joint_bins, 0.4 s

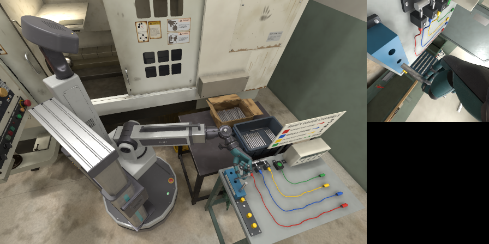R joints 55 100 49 -65 -65 -21, 228 -606 222, -87 -44 -24, 48 -86 -18, 8, tips 15 37 121, 24 60 122, 6 60 123, -8 29 65, -17 31 56. Torso joints 408. Base. Camera -235 -573 1020, 53 38 -76, 62 -79 3

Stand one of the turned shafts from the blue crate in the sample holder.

130 122 128 124 134 140 0 128 128 128 128 128 128 128 128 128 128 128 128 128 128 128 128 128 128 128
